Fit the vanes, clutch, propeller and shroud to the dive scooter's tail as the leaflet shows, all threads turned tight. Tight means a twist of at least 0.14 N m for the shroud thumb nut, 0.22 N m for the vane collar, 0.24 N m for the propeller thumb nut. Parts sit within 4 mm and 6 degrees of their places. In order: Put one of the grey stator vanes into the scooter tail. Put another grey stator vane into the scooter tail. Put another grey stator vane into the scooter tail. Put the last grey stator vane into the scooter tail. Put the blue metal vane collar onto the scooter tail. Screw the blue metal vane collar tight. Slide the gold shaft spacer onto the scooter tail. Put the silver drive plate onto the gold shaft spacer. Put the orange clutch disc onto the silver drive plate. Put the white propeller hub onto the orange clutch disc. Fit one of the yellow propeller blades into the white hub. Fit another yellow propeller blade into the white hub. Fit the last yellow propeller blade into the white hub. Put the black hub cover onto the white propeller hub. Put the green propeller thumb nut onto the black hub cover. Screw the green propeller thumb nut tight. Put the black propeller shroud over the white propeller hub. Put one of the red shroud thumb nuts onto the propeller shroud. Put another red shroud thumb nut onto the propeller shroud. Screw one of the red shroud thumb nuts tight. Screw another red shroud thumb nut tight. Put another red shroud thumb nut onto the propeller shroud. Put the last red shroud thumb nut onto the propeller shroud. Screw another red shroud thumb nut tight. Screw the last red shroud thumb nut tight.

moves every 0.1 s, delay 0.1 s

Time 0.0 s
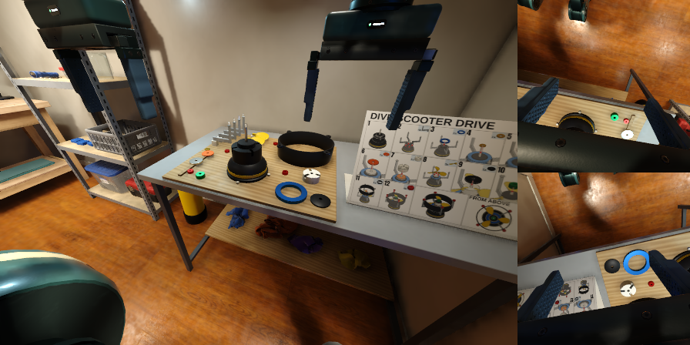C533 R535520318499600500407499536110e571479254 L445517320499600500407500536110e395489272

hold
R500498500 L500498500
R500494500e500494500 L500494500e500494500
R500489500e500487500 L500489500e500488500
R500483500e500482500 L500484500e499483500
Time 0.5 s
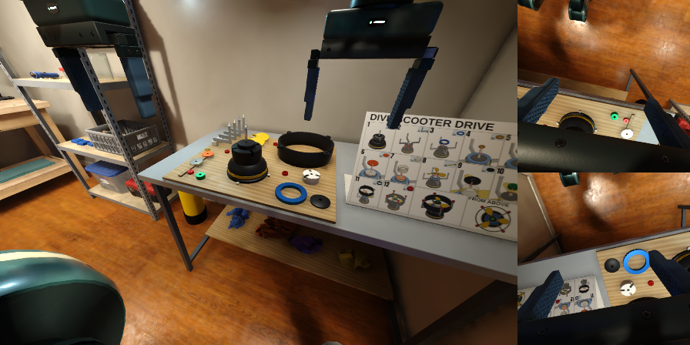C533 R535519318499600500407499536110e571480253 L445517320499600500407500536110e395490272

R500479500e500480500 L500479500e500480500
R500474500e499479500 L500474500e502477500
R500475500e499479500 L500474500e502477500
R500479500e500480500 L500478500e501479500
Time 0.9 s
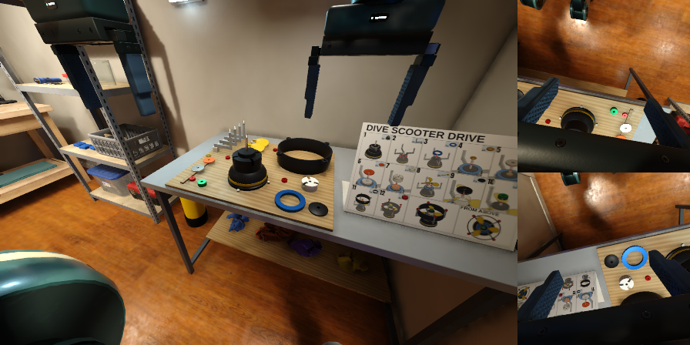C533 R535518318499600501407499536110e571480254 L445516320500600500407500536110e396490272

R500480500e500480500 L500480500e500480500
R500480500e500480500 L500480500e500480500
R500481500e500480500 L500481500e500480500
R500481500e500480500 L500481500e500480500
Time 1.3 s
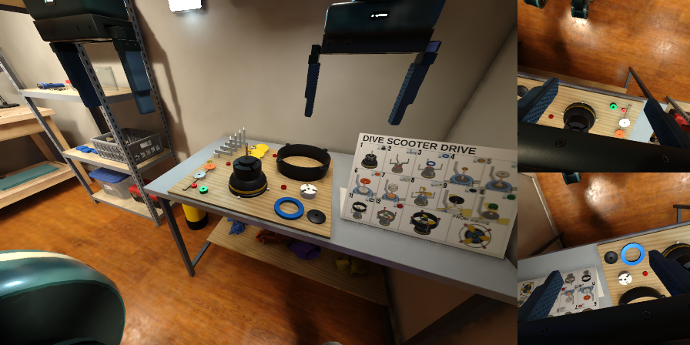C533 R535518318499600501407499536110e570480254 L445516320500600500407500536110e396489272

R500479500e500480500 L500480500e500480500
R500480500e500480500 L500481500e499480500
R500480500e500480500 L500479500e500480500
R500481500e501480500 L500481500e500480500
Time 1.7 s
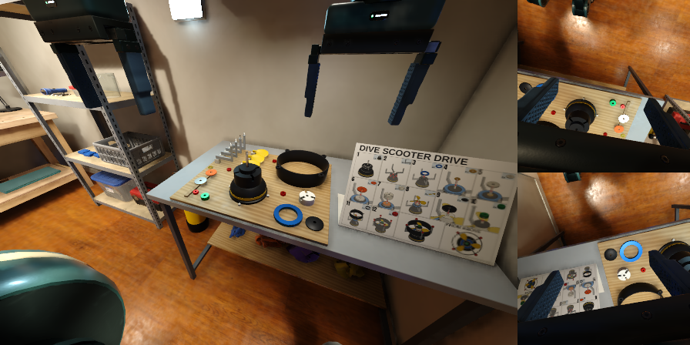C533 R535518318499600500407499536110e570480254 L445516320499600500407500536110e396489272

R500481500e500480500 L500481500e500480500
R500480500e500480500 L500480500e500480500
R500479500e500480500 L500479500e500480500
R500480500e500480500 L500480500e500480500
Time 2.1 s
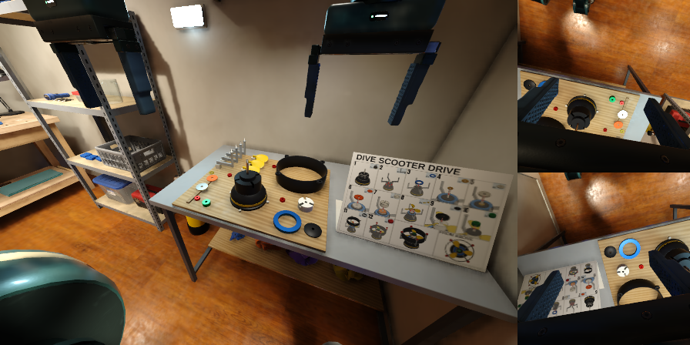C533 R535518318499600500407499536110e570480254 L445516320500600500407500536110e396489271

R500481500e500480500 L500481500e499481500
R500485500e502480500 L500485500e498482500
R500491500e502484500 L500491500e497487500
R500496500
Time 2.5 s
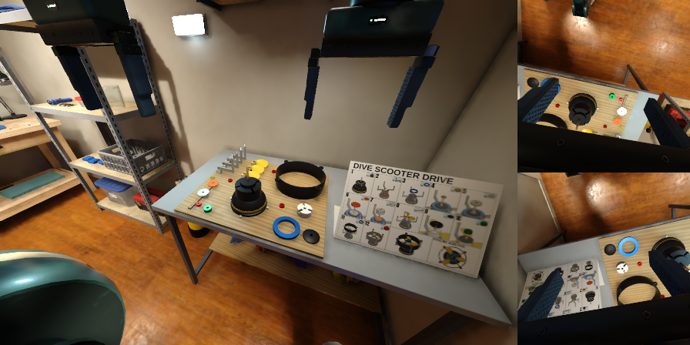C533 R535519318500600500407499536110e571480254 L445517320499600500407500536110e396490272

L500499500
hold
hold
hold
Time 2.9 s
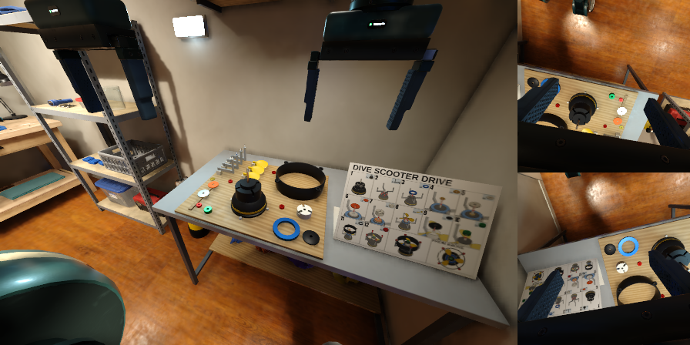C533 R535520318499600500407499536110e571479253 L445518320499600500407500536110e395489272

hold
B501502499
B503504498
B505508497
B508511496
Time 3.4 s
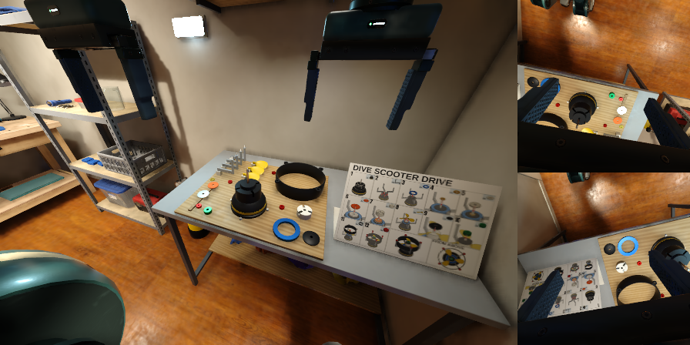C533 R535520318499600501407499536110e571479253 L445517320499600500407500536110e395489271

B510514494
B512517493
B514520492
B515522491
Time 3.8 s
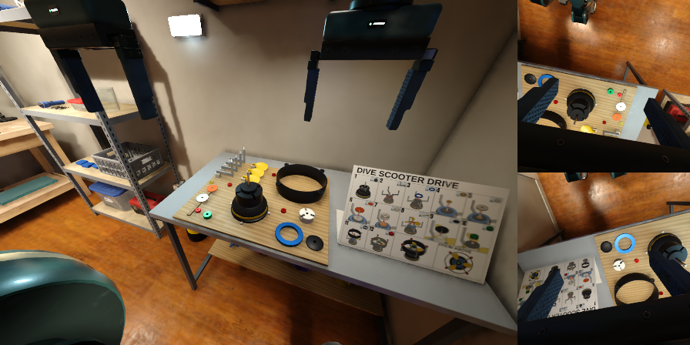C533 R535520318499600501407499536110e571479253 L445517320499600500407500536110e396489270

B517525490
B519527489
B521529488
B522531487
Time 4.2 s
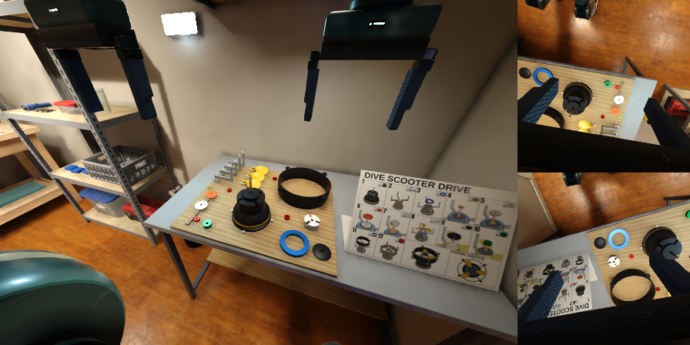C533 R535520318499600501407499536110e572479252 L445517320499600500407500536110e396489270

B523533487
B524535486
B525536485
B526537485
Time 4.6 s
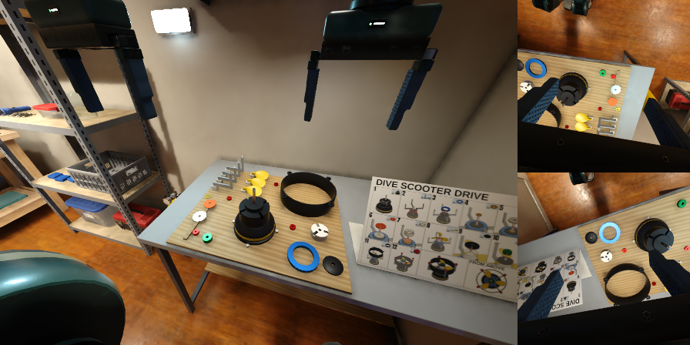C533 R535520318499600501407499536110e572479252 L445517320499600500407500536110e396489269

B527537485
B527537484
B527538484
B527539484
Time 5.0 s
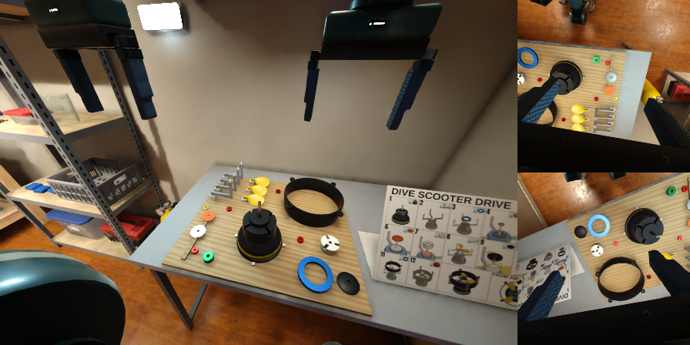C533 R535520318499600501407499536110e572479252 L445517320499600500407500536110e396489269

B527538485
B526537485
B525536485
B525536485
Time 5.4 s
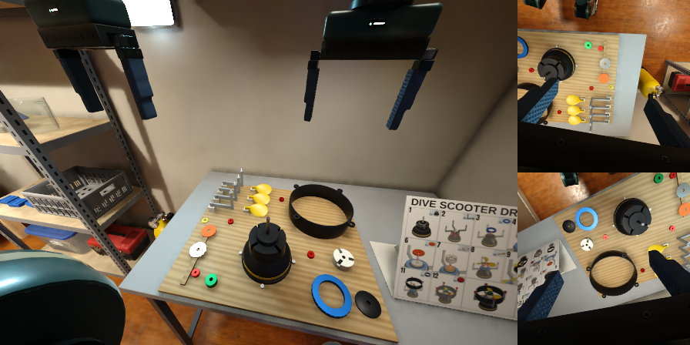C533 R535520318499600500407499536110e572479252 L445517320499600500407500536110e397489269

B524534486
B523533487
B522531487
B521529488
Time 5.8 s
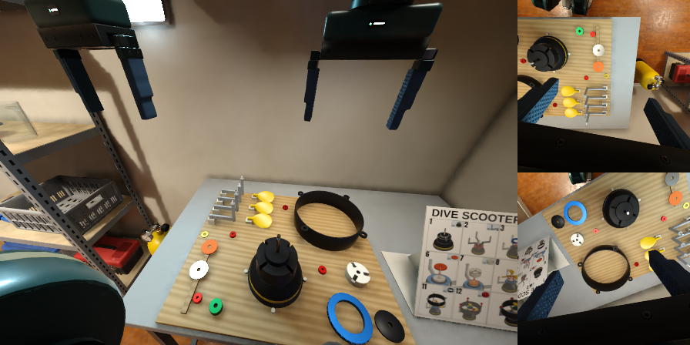C533 R535520318499600500407499536110e572479252 L445517320499600500407500536110e396489269

B519527489
B517524490
R500500499 B515522491
B513519492
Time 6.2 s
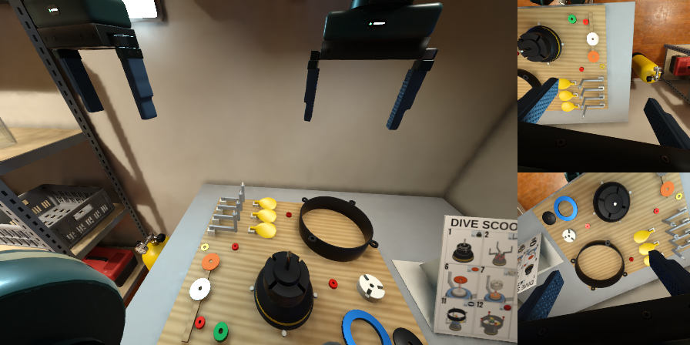C533 R535520318500600500407499536110e572479252 L445518320500600500407500536110e396489270

B511516494
B509513495
B507511496
B505508497
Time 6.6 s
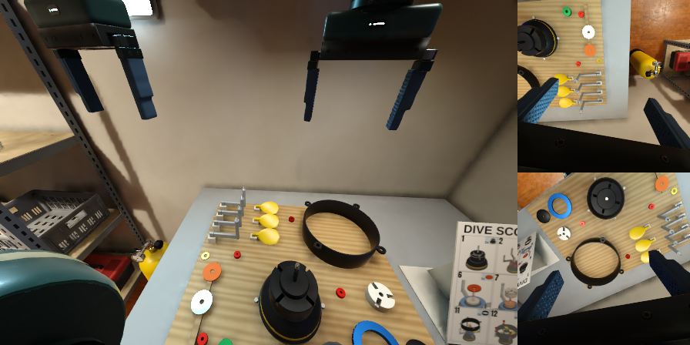C533 R535520318499600500407499536110e571479253 L445517320500600500407500536110e396489271

B503504498
hold
hold
hold
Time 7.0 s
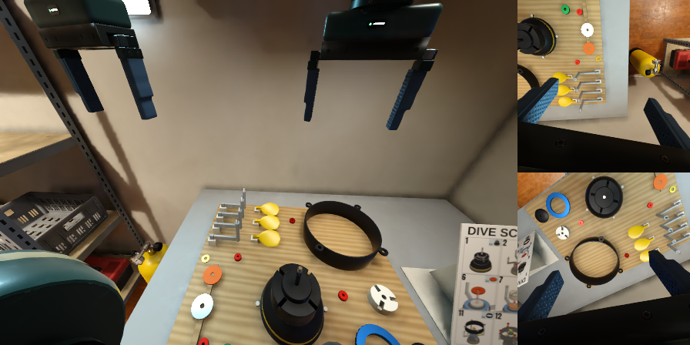C533 R535520318499600500407499536110e571479253 L445517320499600500407500536110e395489272

hold
hold
hold
hold
hold
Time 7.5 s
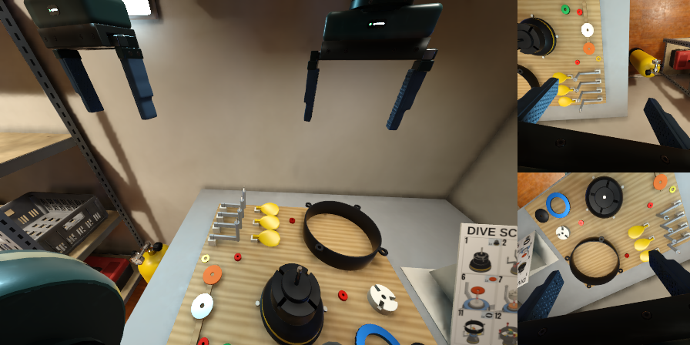C533 R535520318499600500407499536110e571479253 L445517320499600500407500536110e395489272

L500501501
L501502504501499499500
L502504506503497498500
L502506509504496497500
L503508512505496496500
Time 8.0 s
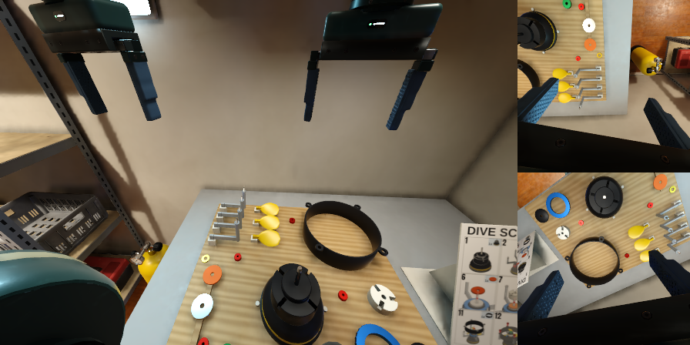C533 R535520318499600500407499536110e571479253 L446519322502600503406501533110e395489272

L504509514505495495500
L505510517506494495500
L505511520508493494500
L507512521509492492500
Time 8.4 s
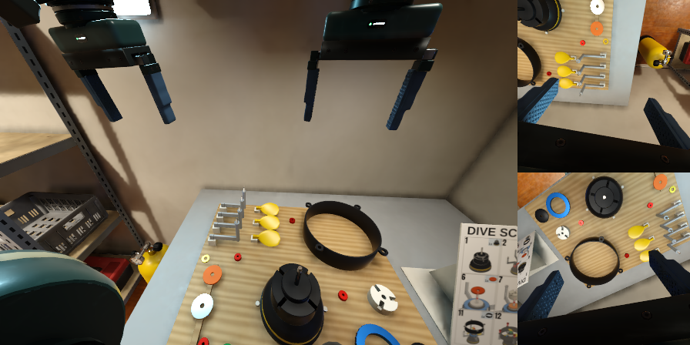C533 R535520318499600500407499536110e571479253 L448523329508599512403505526110e393492273

L508511523509492491500
L509512525510492490500e493509501
L510512526510492488500e492510501
L512511526511492487500e491513502
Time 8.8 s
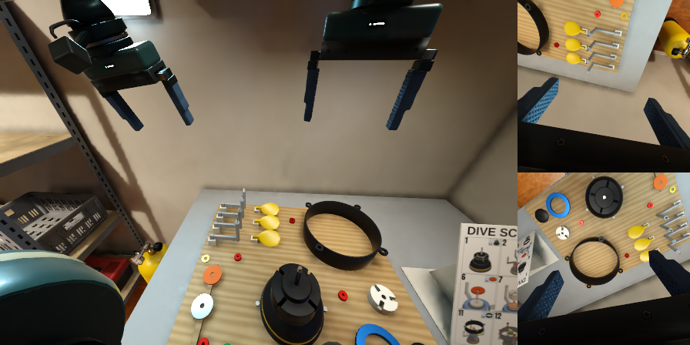C533 R535520318499600500407499536110e571479253 L452529340520594527402516515110e390496274

L514510526512492485500e491515503
L516508526512493484500e490516503
L517504525512494483500e490517504
L517500525514496482500e490518503
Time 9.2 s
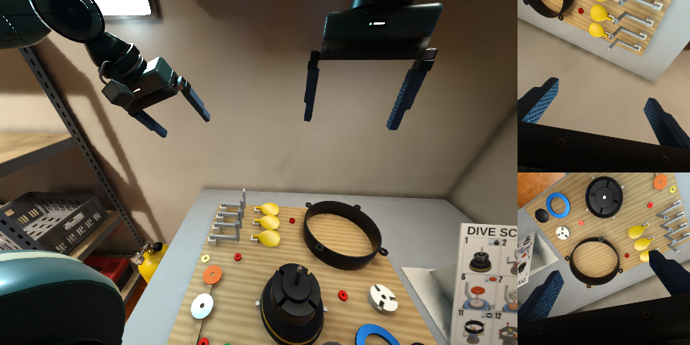C533 R535520318499600500407499536110e571479253 L458533351536581545407536509110e386502275

L514493526518499483500e489519501
L509482527524501486500e489520499
L502470528531504490500e489521497
L497460525538507495500e489522495
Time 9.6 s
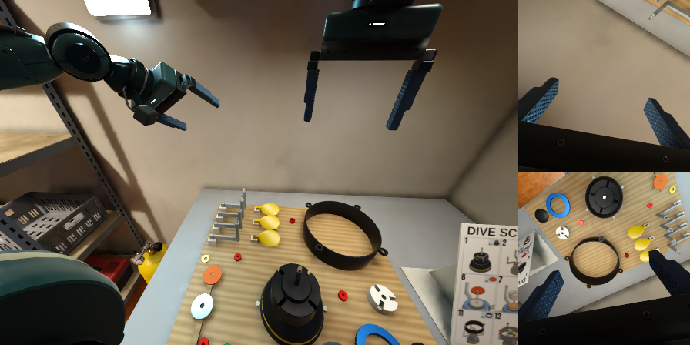C533 R535520318499600500407499536110e571479253 L464527363552553566418552523110e382510276

L494453519542508500500e489522495
L495452509544508504500e491521496
L499453499545508506500e492522498
L504457488545509508500
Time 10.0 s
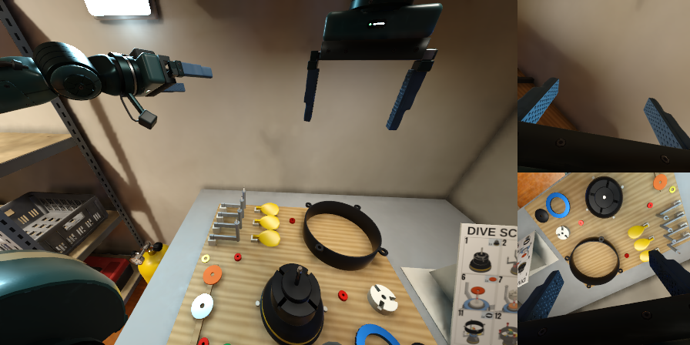C533 R535520318499600501407499536110e571479253 L462507369562506578423524559110e377519274

L508463479545510511500
L511470472545510513500
L514479466546510515500e498520506
L518489461546510516500e499522509
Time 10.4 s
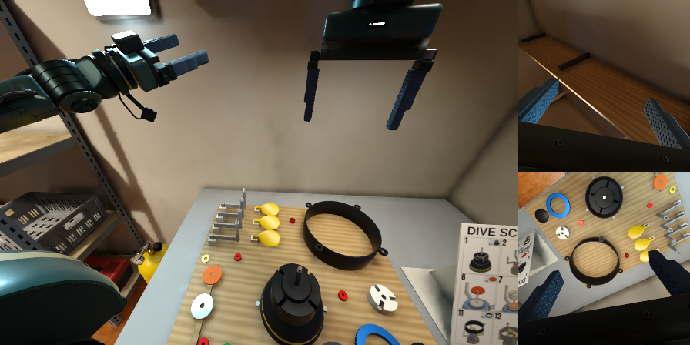C533 R535520318499600500407499536110e571479253 L466492359576469557435465567110e375528274

L521499457545510517500e500518509
L523509455545510518500e501514509
L523520455544511519500e502512511
L522530457543513520500e503512513
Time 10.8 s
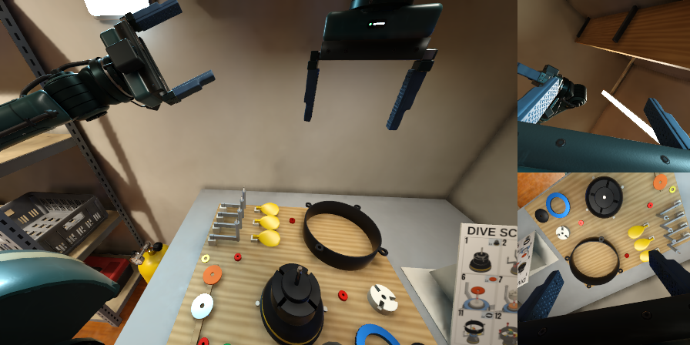C533 R535520318499600500407499536110e571479253 L476493340592464519460414532110e375536278

L519539460541514520500e503510514
L516546464539515520500
L511551468538516521500
L506555475537516522500
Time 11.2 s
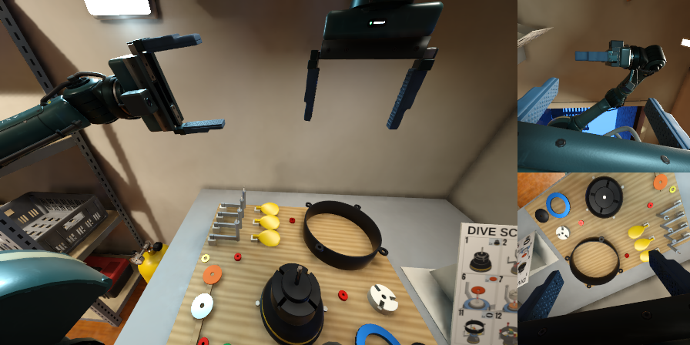C533 R535519318499600500407499536110e571479253 L484511322598493483490403477110e377540283

L500556482535516522500e507504515
Re501498500 L494556489532516522500e506498513
L489554495529516523500e507497512
Re500501500 L483555500530518525500e508497514
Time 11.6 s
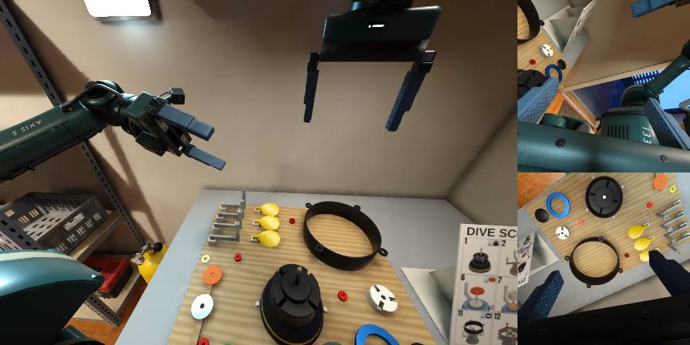C533 R535520318499600501407499536110e571479253 L483535315588536468506426433110e379542289

L480547506526516524500e508497513
L477539510523514523500e507496510
L475533513520513522500e507494509
L474527515518512522500e506494508
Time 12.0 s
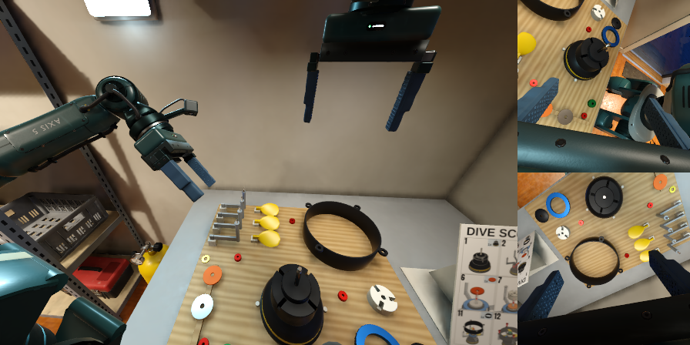C533 R535520318499600501407499536110e571479253 L473556318559575472507461408110e382541294

L474521516515510521500e506493508
L474515516513509519500e505494507
L475511515512508518500e504493505
L477507514511506516500
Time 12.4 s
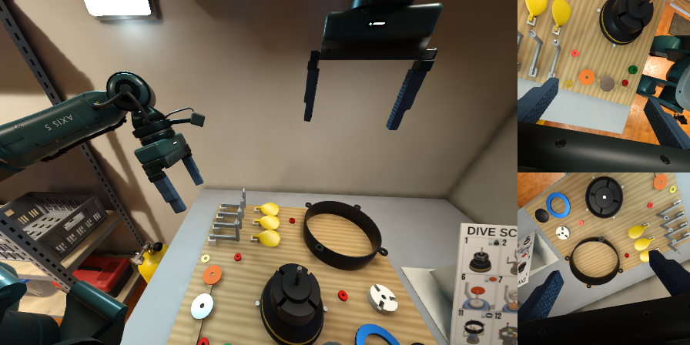C533 R535520318499600500407499536110e571479253 L462564326530594484500484401110e384538297

L479504513509505515500
L482502511507504513500
L485500510505503511500
L488499507504502508500e503494502
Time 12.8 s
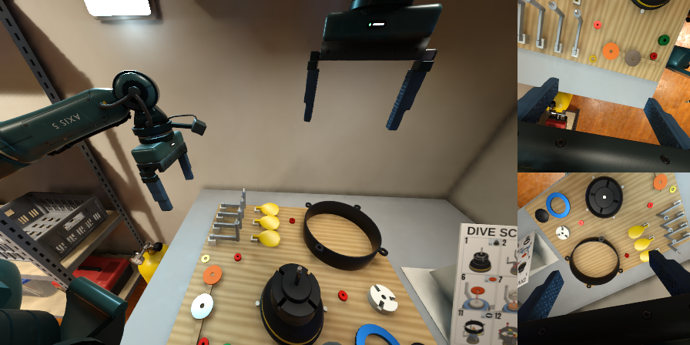C533 R535520318499600500407499536110e571479253 L453565331509600496495496400110e386536299

L491499505503502506500
L494500503502501504500
L497500502501500502500
hold
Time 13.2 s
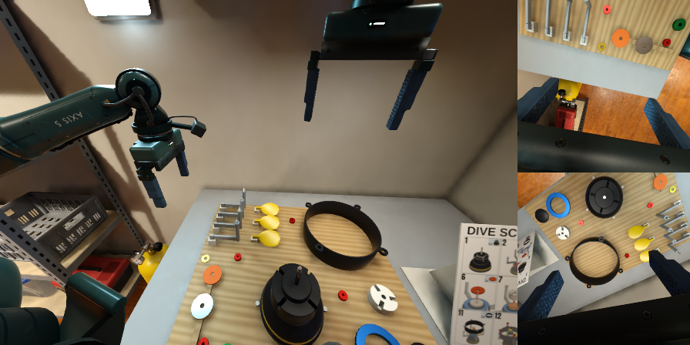C533 R535520318499600500407499536110e571479253 L449565333501600500493500400110e386534300

hold
R512512492 L504505504500500500489
R524524483 L508510508500501501474
R534532477 L512514510
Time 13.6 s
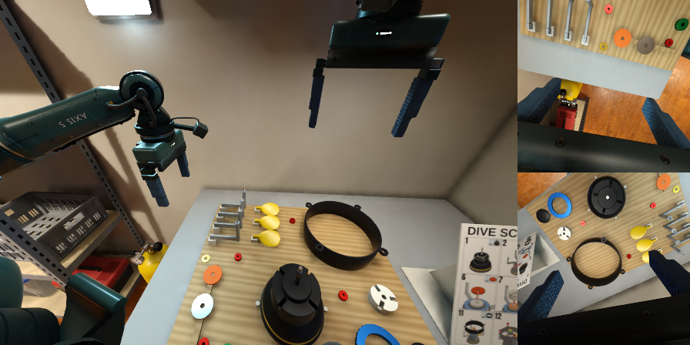C533 R539523315500600500407500536110e574479252 L450566335500600500493500400100e387534300

R538537474 L514517512500500501473
R539538473e547513477 L514520513
R539538473e545517478 L513522514500500500476
R540539473e546524479 L513525514501500501500
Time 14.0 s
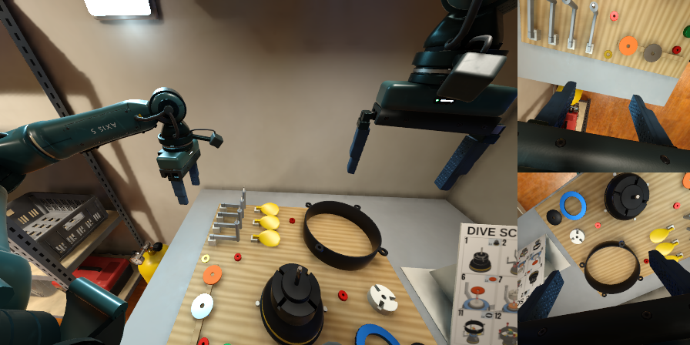C533 R555540304499600501407499536110e593482242 L456574340499600499492499400064e391534305

R540538473 L513529513501500501479
R539538473 L514536513
R538538473e538535474 L513542513500500500486
R538538473e537542472 L510550510
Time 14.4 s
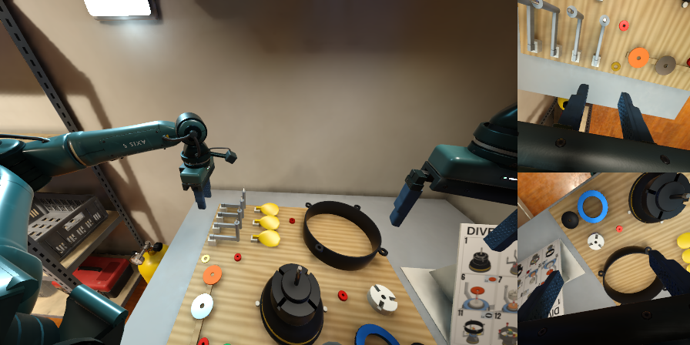C533 R572557292499600501407499536110e611493231 L462589346497600500492499400034e396537311

R539538474e533545470 L508556508e509513509
R532532477e526543474 L504558504
R524524482e517534479 L501557501
R513513491 L499549500
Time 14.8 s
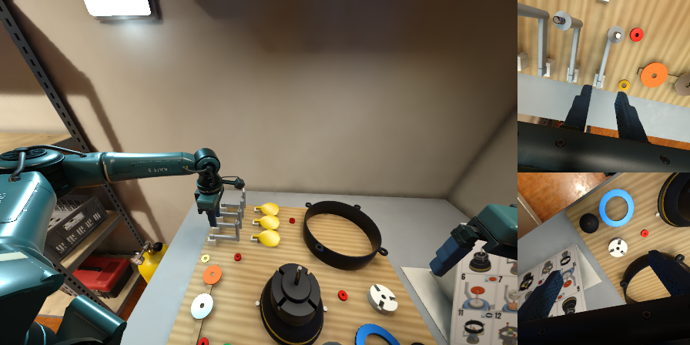C533 R587572281499600501407499536110e626512218 L465613349497600499492499400031e400543315

R504504497 L499538500
L500521500
hold
hold
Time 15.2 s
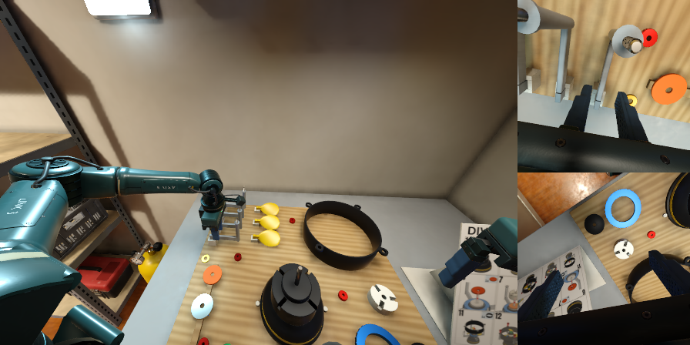C533 R589574280500600501407499536110e628517215 L465627348498600499492499400031e403548316

hold
L499500500500500501500
L501504501500500500489
L503512503501501499500
L503518503
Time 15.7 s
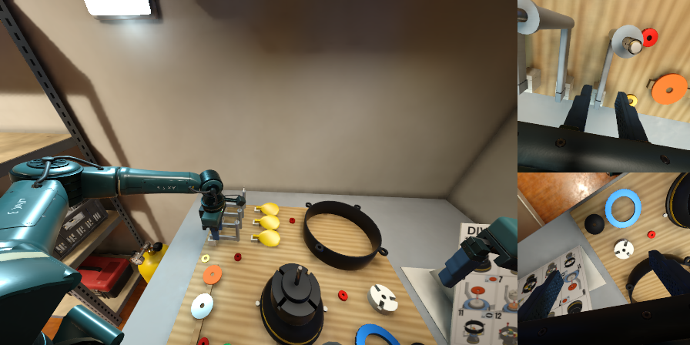C533 R589574280500600500407499536110e628517215 L465627349497600500492499400029e403548316

L502519502
L501514501
L500507500
hold
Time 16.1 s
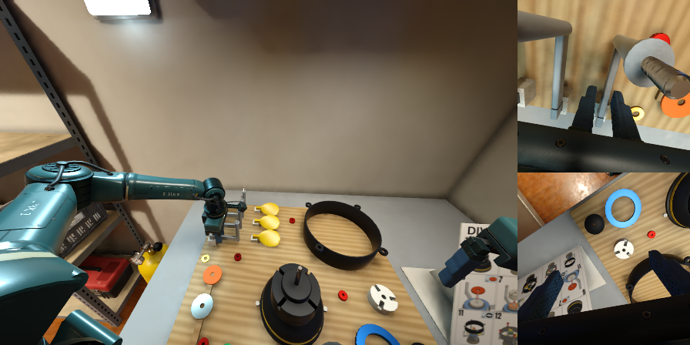C533 R589574280500600501407499536110e628517215 L466635350498600500491500400020e405551317

hold
L500499500500500500480
hold
hold
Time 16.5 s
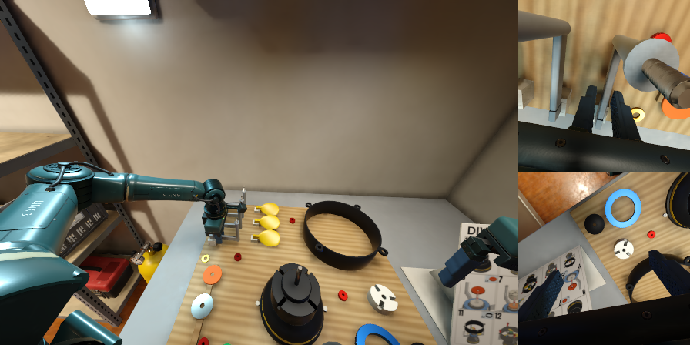C533 R589574280500600501407499536110e628517215 L466635349498600500491500400015e405552317

L500500500
hold
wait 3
L500488500
L500475500
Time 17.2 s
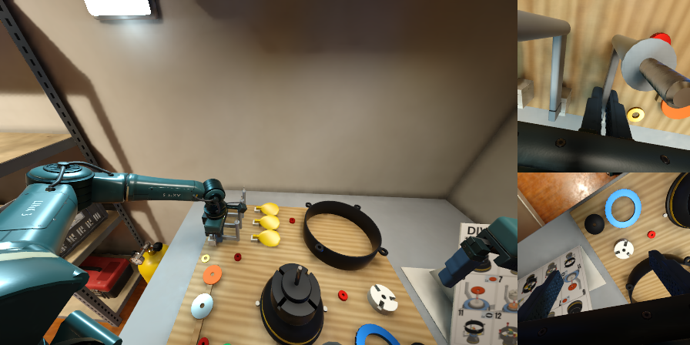C533 R589574280500600501407499536110e628517215 L466635349498600500491500400007e405551317

L501466498500503500500
L504463494500507500500
L512468484499518500500
L519477473499529500500e503489503
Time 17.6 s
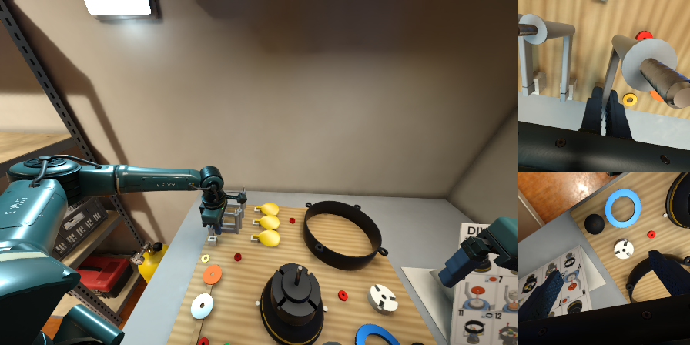C533 R589574280500600500407499536110e628517215 L467621348498600501486501401007e402547316

L523484468499535500500
L523488468499536500500
L523490467499536500500
L522490467499535500500
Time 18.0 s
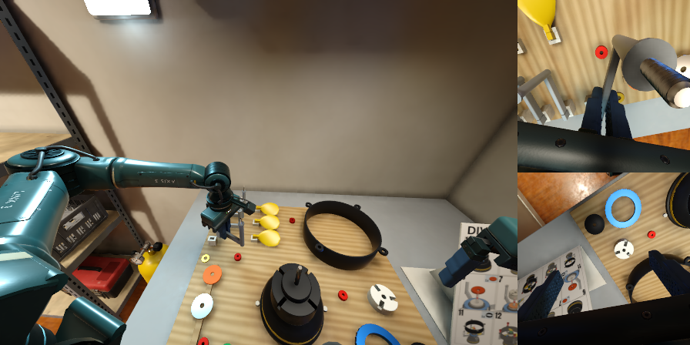C533 R589574280500600500407499536110e628517215 L476613335498600501440499420007e405543318

L523489468499535500500
L523489468499536499500e518493510
L523490468499536499500
L523490467499536500500
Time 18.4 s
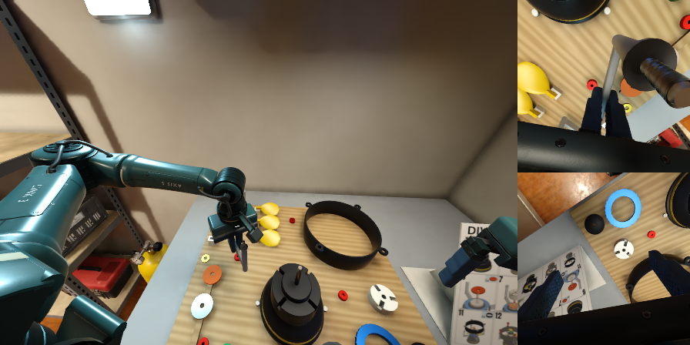C533 R589574280500600500407500536110e628517215 L485608321499600501407499463007e412541322

L523489467499535500500
L523489467499535500500
L523489468500536499500
L523490468500536499500e535491509
